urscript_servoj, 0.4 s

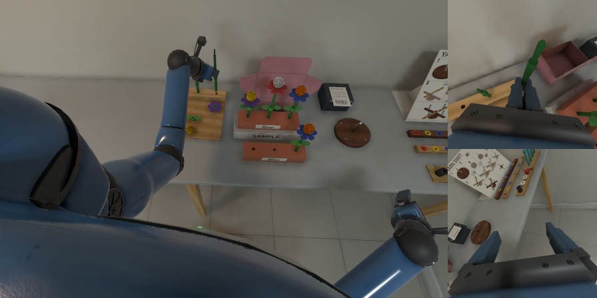R joints 30 -15 128 0 -58 -158, 454 -431 962, 71 -41 -57, -65 -70 -30, 94. L joints 18 28 85 25 -73 148, 723 333 997, 71 -19 -68, -26 -97 0, 8. Torso joints 695. Base. Camera 92 26 1604, 45 19 -87, 39 -92 0
servoj([0.5243, -0.2605, 2.2363, 0.0009, -1.0168, -2.7623]) # right
rq_move(0) # right
servoj([0.3199, 0.4905, 1.4886, 0.4374, -1.2718, 2.5836]) # left
rq_move(232) # left
set_torso([0.695])
set_base([0.000, 0.000, 0.0000])

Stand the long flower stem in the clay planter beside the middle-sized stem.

servoj([0.3306, 0.2731, 1.8740, 0.5085, -1.4677, 2.5608]) # left
rq_move(255) # left
set_base([0.000, 0.000, 0.0001])
